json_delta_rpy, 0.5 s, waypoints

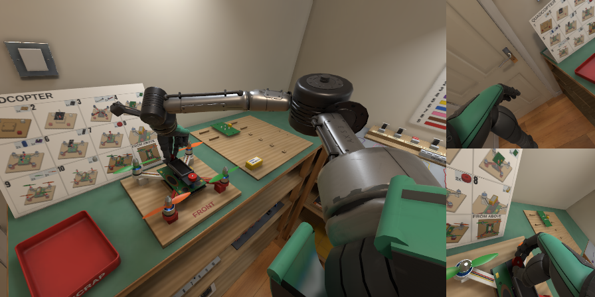R 562 -317 964, -1 1 -100, 60 -80 -1, 16, tips 15 32 124, 24 63 125, 7 62 125, -10 42 56, -22 42 51. L 432 286 1086, 1 0 -100, -100 1 -1, 96, tips 15 12 123, 21 -106 124, 4 -106 125, -13 -107 122, -28 -104 102. Base. Head -46 26. Camera 128 -66 1304, 56 -64 -52, -71 -70 10

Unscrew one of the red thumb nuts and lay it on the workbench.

{"right": {"position": {"x": -0.2, "y": -0.4, "z": 0.9}, "rotation": {"roll": 0.3, "pitch": -0.7, "yaw": 43.3}, "grip": 0.01, "thumb": {"thumb_x": 0.8, "thumb_y": 18.8, "thumb_z": -6.9}, "index": {"index_x": -1.6, "index_y": -8.8, "index_z": -2.8}, "middle": {"middle_x": -0.3, "middle_y": -8.5, "middle_z": -3.5}, "ring": {"ring_x": -0.2, "ring_y": -0.3, "ring_z": 0.1}, "little": {"little_x": 0.6, "little_y": -0.7, "little_z": 0.3}}, "left": {"position": {"x": -0.2, "y": -0.2, "z": 0.0}}, "base": {"forward": 0.0, "left": 0.1, "turn_left": 0.0}, "head": {"pan": 0.1, "tilt": 0.0}}
